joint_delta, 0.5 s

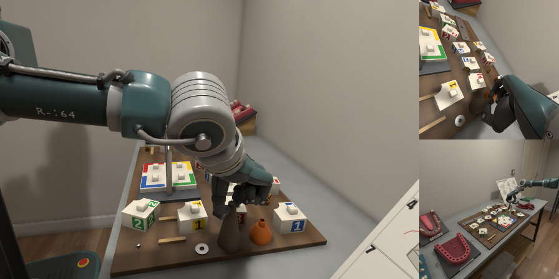R joints 76 80 -84 72 115 -54 -45, 537 -508 903, 0 0 -100, 89 45 0, 5, tips 18 32 107, 19 60 108, 6 44 66, -10 40 58, -21 39 53. Torso joints 658. Camera 378 -785 1151, 34 88 -34, 94 -35 5

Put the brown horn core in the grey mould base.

R553530540605430431602495t501511494i502488494m500501497r499501499l500501499
